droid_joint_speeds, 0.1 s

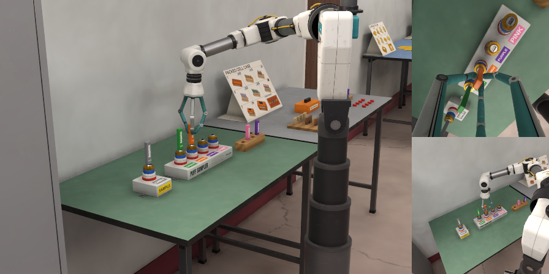R joints 74 61 -90 89 -99 73 55, 527 -325 159, 5 2 -100, -91 42 -4, 14, tips 0 -16 199, 9 7 199, -9 8 199. Torso joints 473. Base. Camera 181 1844 795, 13 -95 -29, -99 -13 -2

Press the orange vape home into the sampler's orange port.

[-0.07, -0.03, -0.02, -0.05, -0.03, -0.08, -0.01, 1.00, 0.000, 0.070, -0.026, -0.083, -0.049, -0.038, 0.085, -0.046, -0.036, 0.000, 0.000, 0.000, 0.00]
